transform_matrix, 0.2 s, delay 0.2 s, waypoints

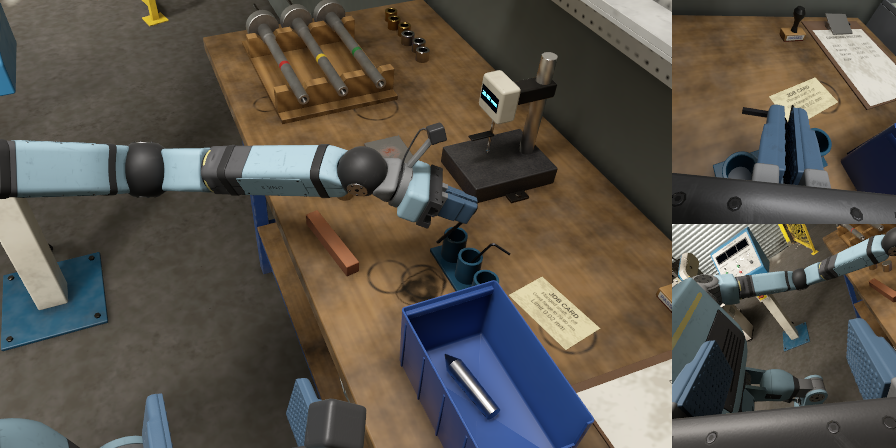R 418 -250 415, -2 99 -13, 95 -2 -31, 94. L 842 128 143, 83 -46 -32, -47 -88 7, 5. Camera 418 -479 816, 23 67 -70, 94 -34 -1
right matrix: 0.313 0.949 -0.023 0.418 0.134 -0.020 0.991 -0.250 0.940 -0.313 -0.133 0.415; gripper: 0.094
left matrix: 0.314 -0.465 0.828 0.842 -0.086 -0.882 -0.463 0.128 0.946 0.074 -0.317 0.143; gripper: 0.005

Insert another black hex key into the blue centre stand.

right matrix: 0.313 0.949 -0.023 0.418 0.133 -0.020 0.991 -0.251 0.940 -0.313 -0.133 0.415
left matrix: 0.079 -0.564 0.822 0.854 -0.025 -0.825 -0.564 0.106 0.997 0.024 -0.080 0.157; gripper: 0.000
